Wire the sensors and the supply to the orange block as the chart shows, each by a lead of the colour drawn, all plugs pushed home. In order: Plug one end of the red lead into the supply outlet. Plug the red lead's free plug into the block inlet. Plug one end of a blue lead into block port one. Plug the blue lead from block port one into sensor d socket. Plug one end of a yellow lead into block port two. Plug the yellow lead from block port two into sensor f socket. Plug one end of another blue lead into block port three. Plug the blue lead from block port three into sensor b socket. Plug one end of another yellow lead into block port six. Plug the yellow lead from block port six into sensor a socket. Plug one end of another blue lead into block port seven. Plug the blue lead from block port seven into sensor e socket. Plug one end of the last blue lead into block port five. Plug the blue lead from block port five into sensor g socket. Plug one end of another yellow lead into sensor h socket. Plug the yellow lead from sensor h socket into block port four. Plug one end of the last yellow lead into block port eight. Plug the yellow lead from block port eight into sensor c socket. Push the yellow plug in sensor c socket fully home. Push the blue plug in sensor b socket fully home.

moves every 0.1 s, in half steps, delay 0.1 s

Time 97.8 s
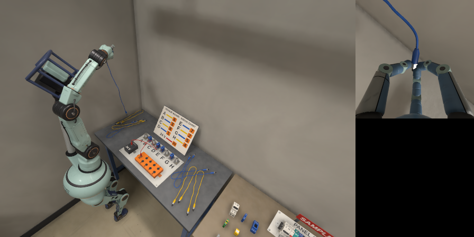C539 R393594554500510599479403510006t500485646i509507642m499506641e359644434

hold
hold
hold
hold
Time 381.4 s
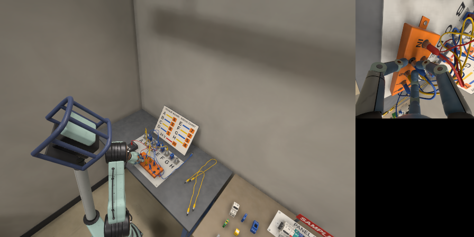C539 R451777453544583535569444547023t500473646i511506646m484509646e444661377

R509492508464512550500t500504500
R512490512466514553500
R516492515466514553500
R512496512474510540500i500501500
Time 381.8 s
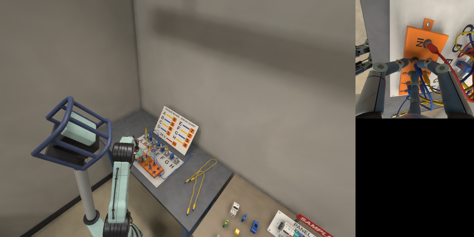C539 R453776454512599508587486548023t500477646i513507646m483510647e452663379

R508498510485504526500
R503500505492502513500i508507500m497503500
R502500500t500499500i510508500m496504500
Ri510508501m496504500
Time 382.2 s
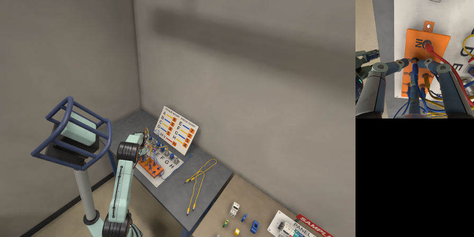C539 R453776455501600500589500546028t500477646i518510646m480510646e455665382

Ri508506501
hold
Rm498503501
Ri501501501
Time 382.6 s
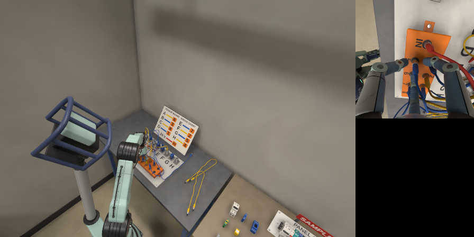C539 R453776455500600500589500546035t500476646i525515647m479511646e455665382

Ri499500501m498504501
Ri498499500
Ri497498500
Ri497498499
Rt500504501i495497500m503500501
R506502499i495497499m504499500
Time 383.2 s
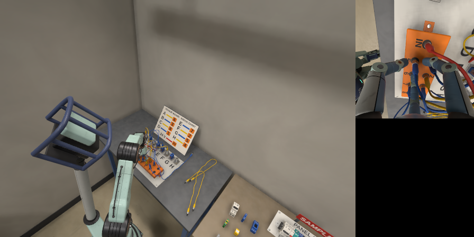C539 R453776455500600500589500546034t500476646i522513647m479512647e455665382

R509502498t500504500i496497500m505498500
Rt500506500i496497500m505498500
Rt500506500i496497500m505498500
R502504500t500505500i496497500m505498500
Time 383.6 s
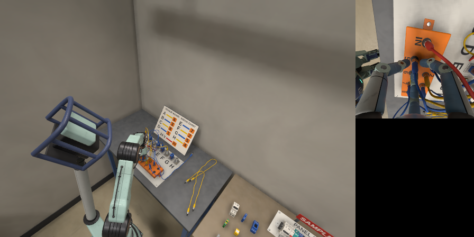C539 R454776454501600500589500546023t500481647i518510647m483509647e455665382

Rt500506500i495497500m505498500
Rt500505500i495497500m505498500
R500502500t500500499i495497500m505498500
R500504500t500503499i498499499m503499499
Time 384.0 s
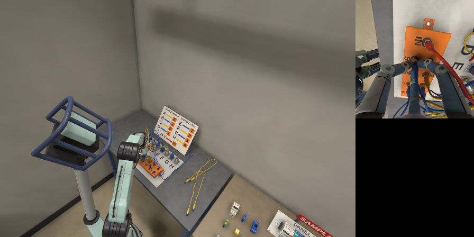C539 R454776454501600500589500546011t500487648i513507647m488506647e455665382

R500506500t500516492i482490489m519490488
R496508501496500491500t500528483i469482474m532483473
R491510504493500482500t500534475i462478462m539478461
R493514505494500487500
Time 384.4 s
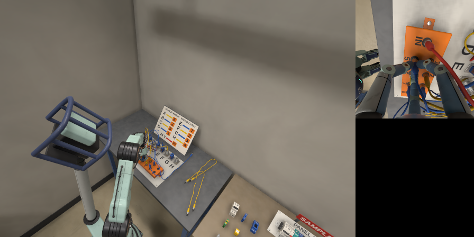C539 R454777454503600499589498546008t500490646i511507646m490506647e455666383

R496518501
R500520500t500531477m538479463
R504522499i463477464
R502522500
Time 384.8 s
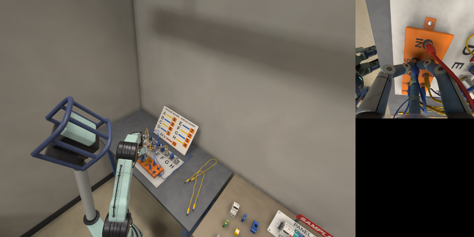C539 R453778455509600497589494546006t500491645i510508646m490506646e453668385

R500518502
hold
hold
hold
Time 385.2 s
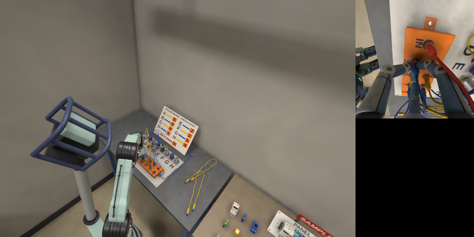C539 R453779455509600497589494546006t500491645i510508646m490506646e453668385

R502514502
hold
hold
hold
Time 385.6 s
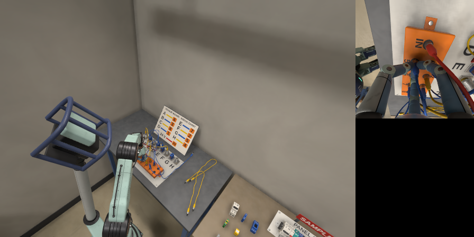C539 R453779455509600497589494546006t500491645i510508646m490506646e453668385

hold
hold
hold
hold
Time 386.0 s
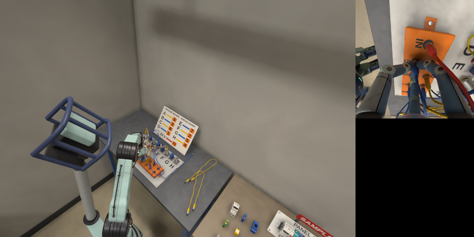C539 R453779455509600497589494546006t500491645i510508646m490506646e453668385

hold
R502508502
R502504502t500526482i468480471m533481470
R502502502t500509493i485489488m516491488
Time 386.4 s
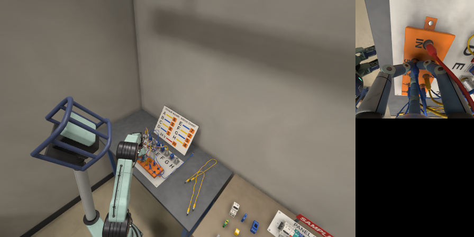C539 R453778455509600496589494546006t500491645i510508646m490505646e453668385

R502500502t500492500i503500499m497502499
R500498500t500489501i508504500m492506500
R500490500t500489501i509505501m491507501
R500470500i509505502m492507502
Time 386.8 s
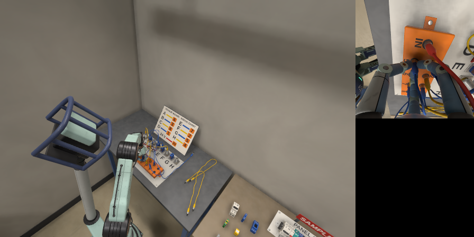C539 R453778455509600496589494546014t500484645i513508645m487506645e453667385

R500448500t500498500m494505501
R500416500i504502501
R503394496m499500500
R521388484i501500500m502498500
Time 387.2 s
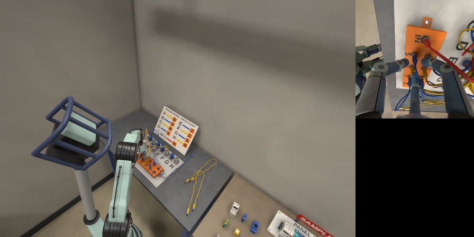C539 R454767455509600497589494546032t500478646i521512647m479513647e453664380

R543398467i498498500
R559428456i497498500m503498500
R562460452
R538484468m501499500
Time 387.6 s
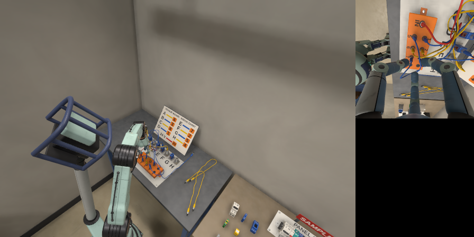C539 R463745447509600497589494546029t500478646i520511647m481511647e457654365

R512496490
hold
hold
B501500500
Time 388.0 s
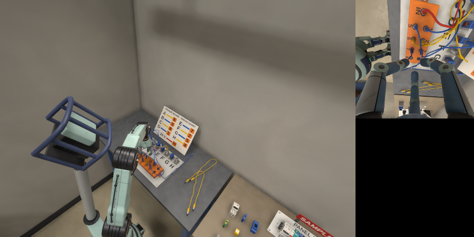C539 R467743445509600496589494546028t500478646i519511647m481511647e457654364

B504504500
B510510500
B517517500
B523524500
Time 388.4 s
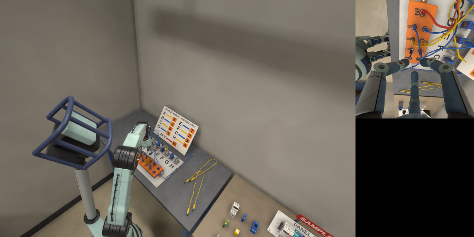C539 R466743448509600497589494546028t500478646i519511647m481511647e457654370

B528529500
B531531501
B532532501
B531533500
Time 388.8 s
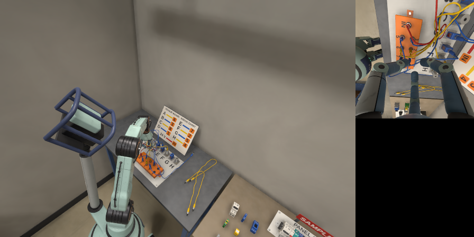C539 R465743467509600496588494546028t500478646i519511647m481511647e456654389

B529530500
B526526500
B520521500
B514515500
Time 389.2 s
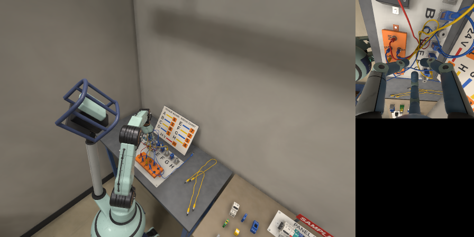C539 R464744485509600496588494546028t500478646i519511647m481511647e455654405

B507507500
hold
hold
hold
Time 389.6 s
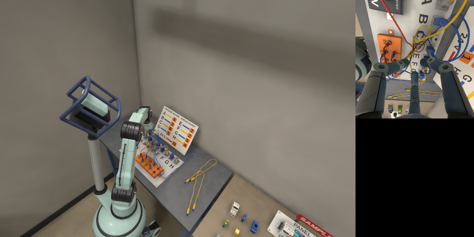C539 R464743488509600496588494546028t500478646i519511647m481511647e454654408

hold
R502500502502506502500
R507500497512530510500
R513500494523556520500
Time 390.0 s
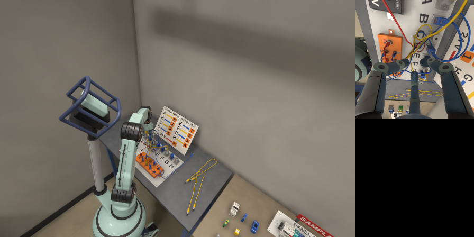C539 R464743488508600497589494545028t500478646i519511647m481511647e455654408

R526500493526568525500
R540500491526568523500
R557500490526566523500
R574500487526564523500
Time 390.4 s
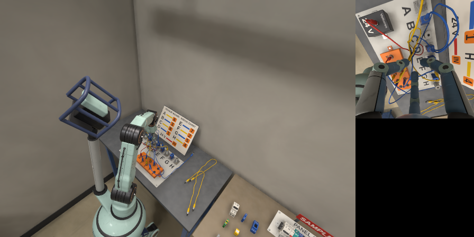C539 R471744487493598517599508493028t500478646i519511647m482511647e458650396

R588502484525560521500
R597502481523558519500
R601502482521554518500
R607504481521552518500
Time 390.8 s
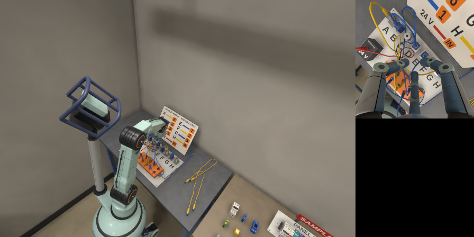C539 R487744485489592537587527458028t500478646i519511647m482511647e460648391

R609504482519550516500
R611504482519550516500
R613506482519548516500
R613508482519550516500
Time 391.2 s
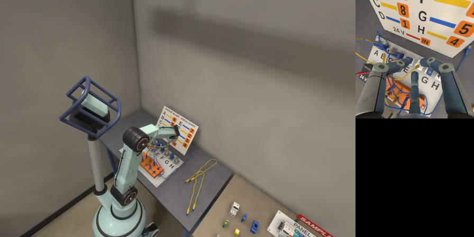C539 R515744481495583555556548433028t500478646i519511647m482511647e467650391

R611516482519552518500
R607526483519552518500
R598542486519550516500
R586558487519550516500
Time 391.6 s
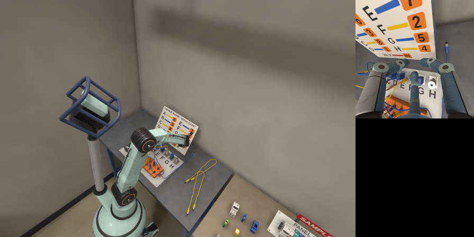C539 R539748478508574566520564426028t500478646i519511647m482511647e477654394

R567572490519548516500
R550584493518546513500
R535586496516542513500
R527582499514536511500
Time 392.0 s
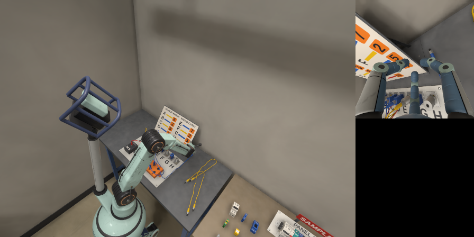C539 R554764476523567571487574434028t500478646i519511647m482511647e488662400

R516570503507522505500
R507554505
R503540507
R501528506500500500500
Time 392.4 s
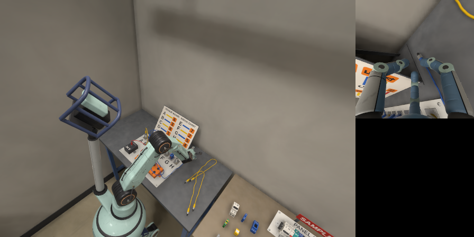C539 R558778476530564570475576441028t500478646i519511647m482511647e495669405

R499514504
hold
hold
hold
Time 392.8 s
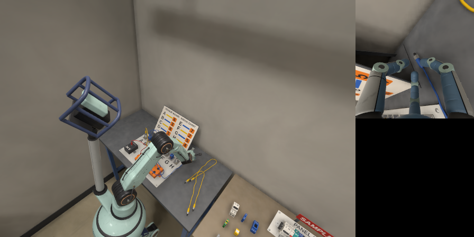C539 R558781476530565570475576441028t500478646i519511647m482511647e496670405

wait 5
R501512514500502500500
R503524527500504500500
R504528523
R504526513
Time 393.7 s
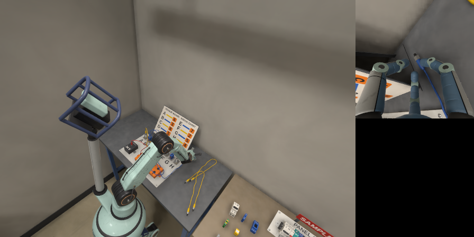C539 R558785480531565570474576441028t500478646i519511647m482511647e498673409

R503522507
R503520505
R503516505
R502512502
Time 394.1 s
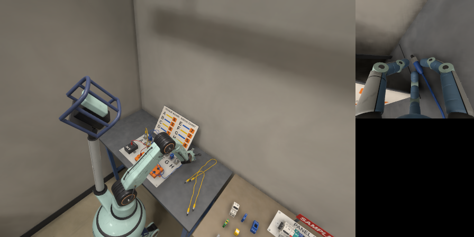C539 R559789481531564570474576441027t500478646i519510647m482511647e499676410

R500510502
Ri500504501m499503501
Ri500505501m499505501
Ri500506501
Rt500499501i489498501m510497501
